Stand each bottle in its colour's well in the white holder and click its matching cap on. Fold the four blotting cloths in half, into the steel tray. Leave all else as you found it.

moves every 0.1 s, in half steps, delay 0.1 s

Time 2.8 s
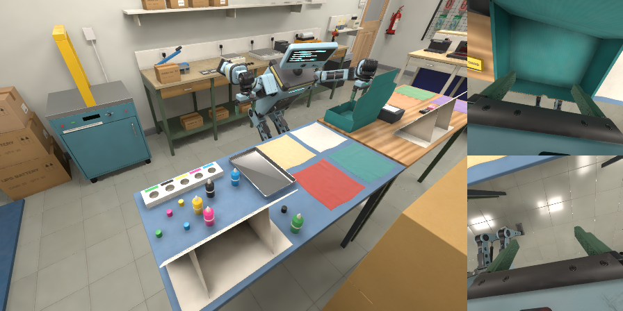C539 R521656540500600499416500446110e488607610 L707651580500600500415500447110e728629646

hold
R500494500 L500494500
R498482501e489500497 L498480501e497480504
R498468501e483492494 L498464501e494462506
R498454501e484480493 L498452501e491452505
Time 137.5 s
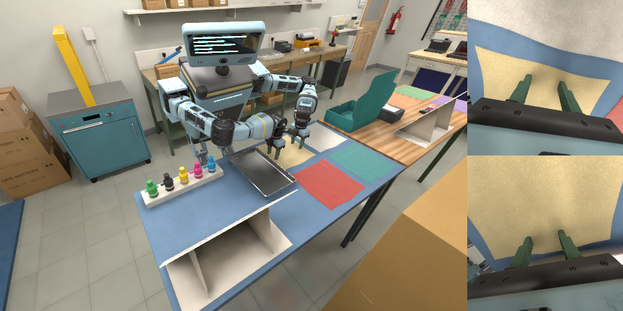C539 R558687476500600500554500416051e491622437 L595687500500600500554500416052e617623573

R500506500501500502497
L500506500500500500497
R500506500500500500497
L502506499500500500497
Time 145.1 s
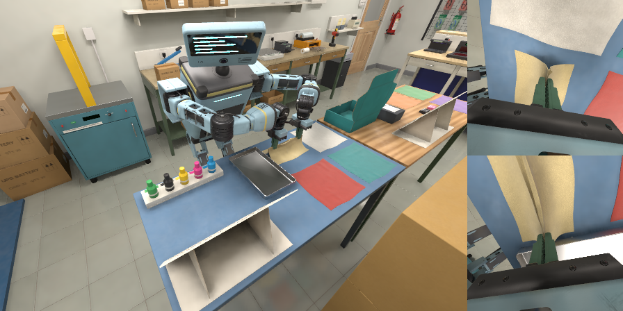C539 R558671476500600500554500416003e491616436 L595671500500600500554500416003e617620574

R502458499 L499460498
R500462500 L498460501
R500458500 L500458500
R500460500 L500460500
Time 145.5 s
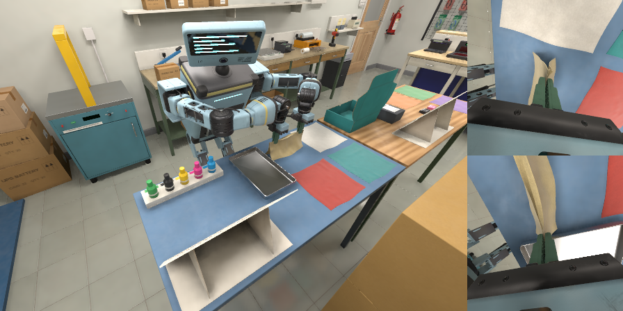C539 R558662476500600500554500416003e491610436 L595662500501600500554500416003e617617573

R500470500 L500470500
R500480500 L499480498
R500490500 L500490500
hold
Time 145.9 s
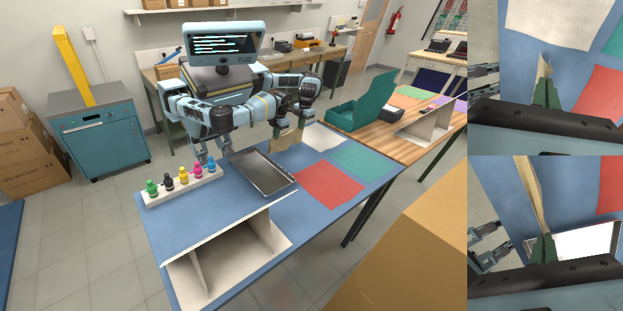C539 R558656476500600500554500416003e491607436 L595656500501600500554500416003e617615572

L500500500
hold
hold
hold
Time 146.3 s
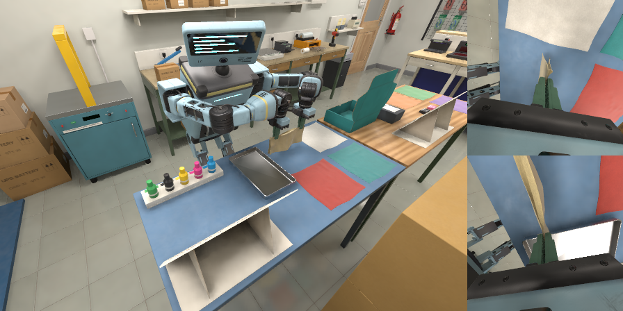C539 R558656476500600500554500416003e491607436 L595656500501600500554500416003e617615572

hold
hold
hold
hold
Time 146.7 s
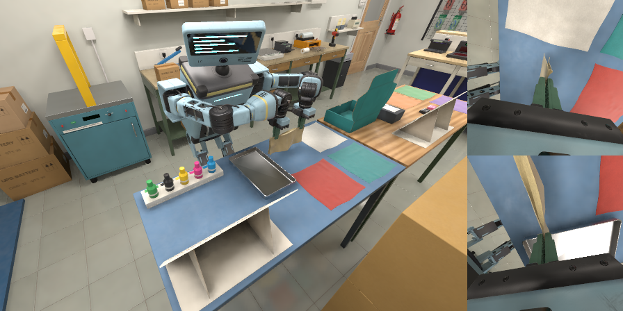C539 R558656476500600500554500416003e491607436 L595656500501600500554500416003e617615572

hold
hold
hold
hold
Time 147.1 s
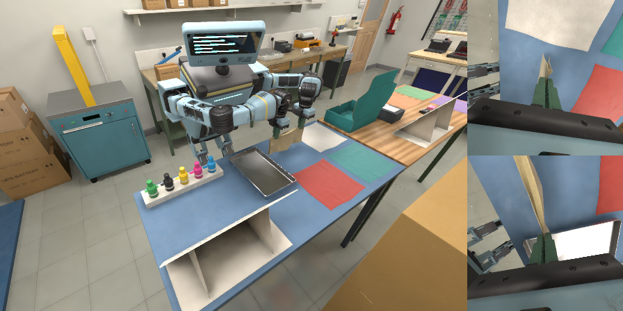C539 R558656476500600500554500416003e491607436 L595656500501600500554500416003e617615572

hold
hold
hold
hold
hold
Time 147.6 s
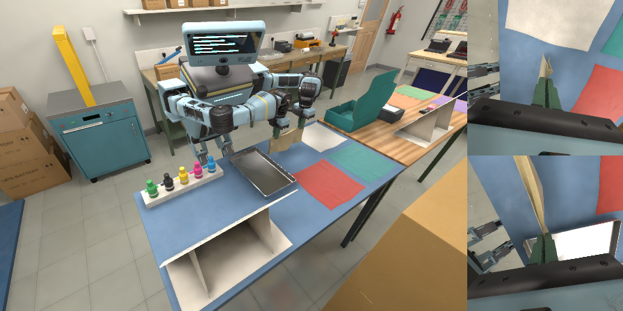C539 R558656476500600500554500416003e491607436 L595656500501600500554500416003e617615572

R503500494500494500500 L498500501500494500500
R509500488500486500500 L497500504501486502500
R513500482500480500500 L494500506501480502500
R515498478502476499500 L491500505498476501500
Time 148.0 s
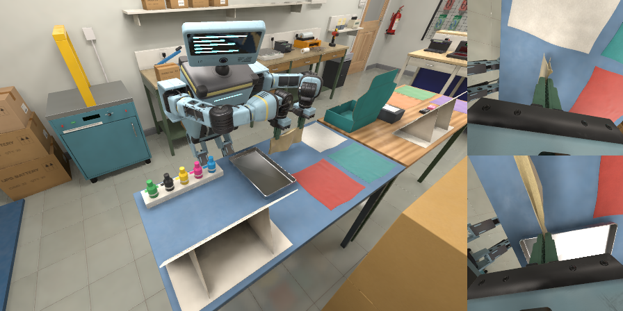C539 R559656474500600500559500419003e491607436 L594656500500600501559501420003e617615572

R516498475501476497500 L489500504498474501500
R514500476499474498500 L489500504500474500500
R514502476500474500500 L486500503500474500500
R514500476500474500500 L485500502500476500500e501492497
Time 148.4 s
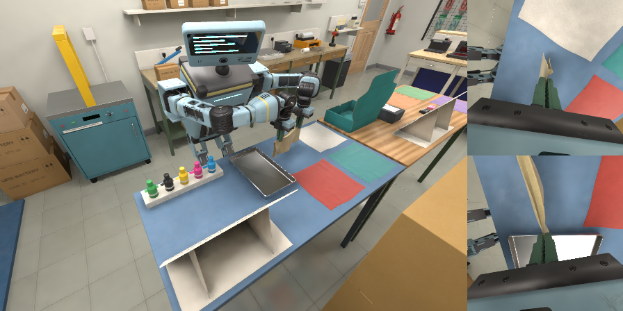C539 R562656469500600500574500432003e492607436 L592656501500600500574500432003e617615573

R514500476500474500500 L484500500501474502500
R514500476500474500500e502492504 L483500498500474500500
R515500478500474500500 L480500497500474500500
R513500479499474498500 L479500495500474500500
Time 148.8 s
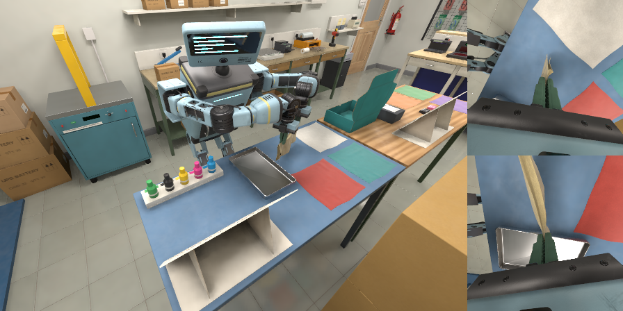C539 R565656464500600500585500448003e492607437 L588656501500600500585500448003e618614572

R512500477499474498500 L479500495500474500500
R512500475500474500500 L477500495500474500500
R512500477500476500500 L475500491500476500500
R511502478500476500500 L474502489500476500500
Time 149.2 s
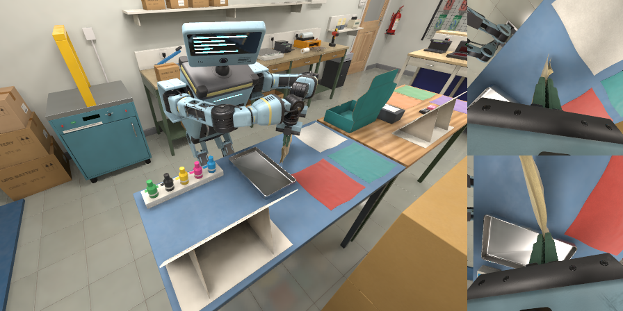C539 R568656459500600500594500466003e493607438 L583656500500600500594500466003e618615568

R511502478500474500500 L473502488501474502500
R509500479500474500500 L473500488501474502500
R510500481500474500500 L472500486500474500500
R510502481499474498500 L469502485500474500500
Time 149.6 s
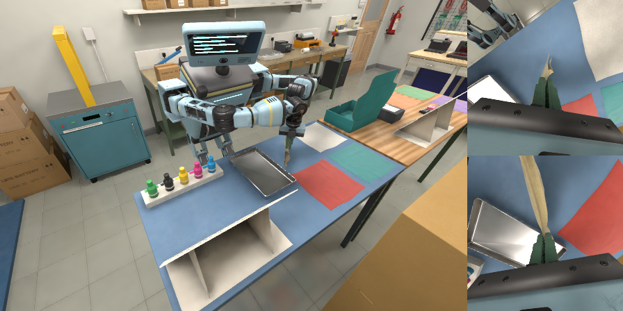C539 R570656454500600500599500484003e494607439 L577656497500600500599501485003e618615562

R507502480499474498500 L467502482500474500500
R506502478500474500500 L466502480500474500500e498496460
R505502479500474500500 L468502479500474500500
R505502481500474500500 L468502479500474500500
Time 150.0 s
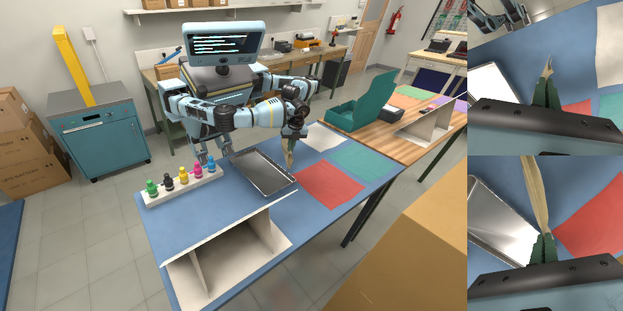C539 R572657450500600500600500504003e495607440 L570657493500600500600500504003e618615554

R504502482500476500500 L464502476500474500500
R505502484502476499500 L463502475500476500500
R502502483502474499500 L465504474500474500500
R500502484500474500500 L464504472498474501500
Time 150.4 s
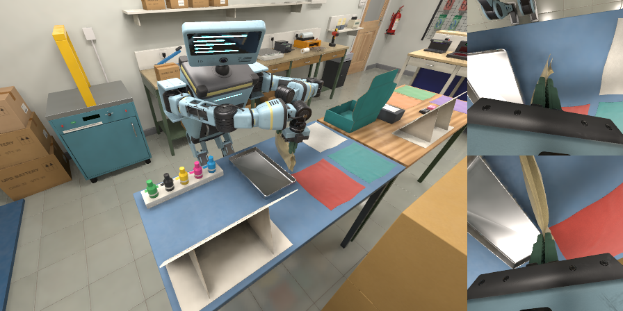C539 R573657446500600501597500523003e495608441 L563657488500600500597500523003e617616543

R499502482500474500500 L463502470498474501500
R499504482500474500500 L460502469500474500500
R498504483499474498500 L461504467500474500500e482494446
R496504484499476498500e495494491 L464504467500476500500
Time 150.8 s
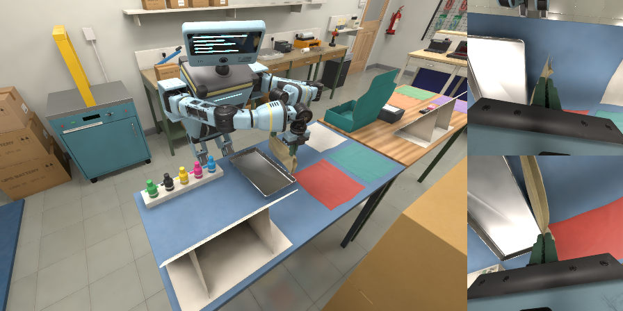C539 R573658442500600501591500542003e495608441 L554658482500600500591500542003e613616532

R495502487500480500500 L471502473500480500500
R498500492500486500500 L479502482498486501500
R498502496 L489502492
hold
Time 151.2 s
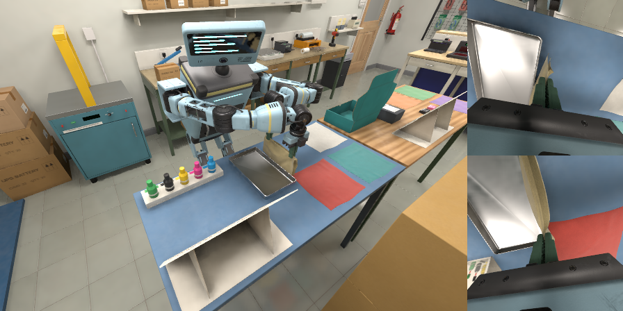C539 R572659440500600500584500554003e494608439 L549659477500600499584500554003e610615523

hold
hold
hold
hold
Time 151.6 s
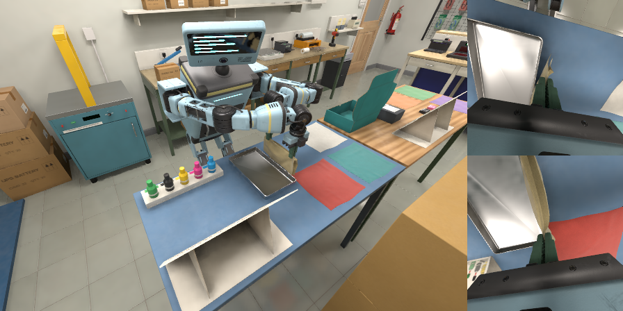C539 R572659440500600500584500554003e494608439 L548659477500600499584501554003e610616523

hold
hold
hold
hold
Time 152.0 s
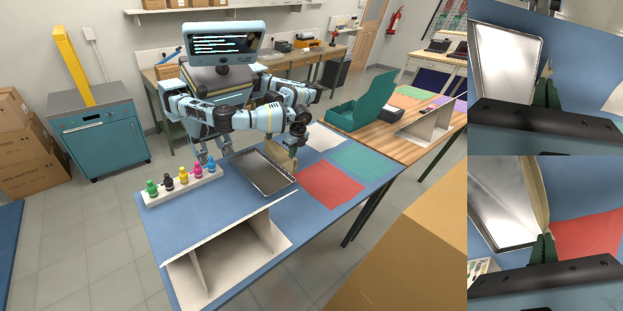C539 R572659440500600500584500554003e494608439 L548659477500600499584501554003e610616523

hold
hold
hold
hold
